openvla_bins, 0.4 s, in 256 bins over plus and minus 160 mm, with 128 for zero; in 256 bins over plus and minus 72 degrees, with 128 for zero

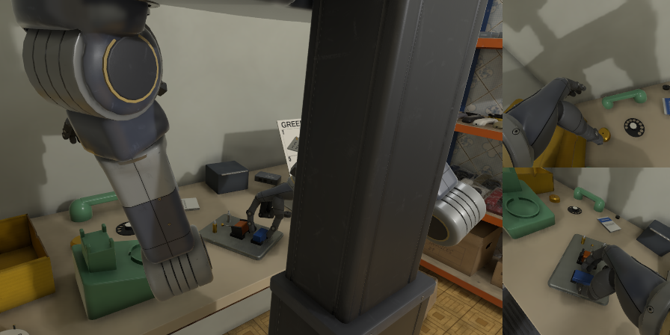R 27 160 880, -25 97 0, -85 -22 49, 33, tips 15 24 124, 24 70 125, 6 73 125, -10 41 65, -21 39 59. L -334 -41 755, -20 76 62, 76 52 -39, 96, tips 15 12 123, 21 -106 124, 4 -106 125, -13 -107 122, -28 -104 102. Base. Camera 489, 5 -94 -34

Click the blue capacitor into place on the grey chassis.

129 104 119 128 128 128 84 128 128 128 128 128 128 128 125 128 128 128 129 128 128 128 128 128 128 128 128 128 255 128 128 128 128 128 128 128 128 128 128 128 128 128 128 128 128 128 128
